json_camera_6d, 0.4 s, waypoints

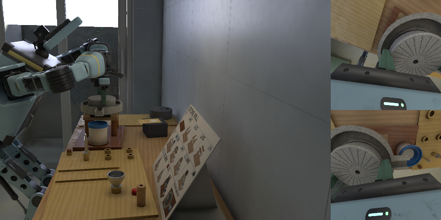R -301 -40 1599, -2 97 23, 28 23 -93, 0. L -350 -78 1744, -4 95 31, 28 31 -91, 0. Base. Camera 1358, 3 -97 -24
{"right": {"position": [-0.301, -0.040, 1.599], "rotation": [0.960, -0.042, 0.276, 0.278, 0.229, -0.933], "gripper": 0.000}, "left": {"position": [-0.350, -0.078, 1.744], "rotation": [0.960, -0.047, 0.277, 0.278, 0.305, -0.911], "gripper": 0.000}, "base": [0.000, 0.000, 0.000]}

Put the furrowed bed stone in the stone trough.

{"right": {"position": [-0.306, -0.037, 1.611], "rotation": [0.956, -0.046, 0.290, 0.292, 0.257, -0.921], "gripper": 0.000}, "left": {"position": [-0.349, -0.070, 1.737], "rotation": [0.960, -0.054, 0.274, 0.278, 0.272, -0.921], "gripper": 0.000}, "base": [0.000, 0.000, 0.000]}
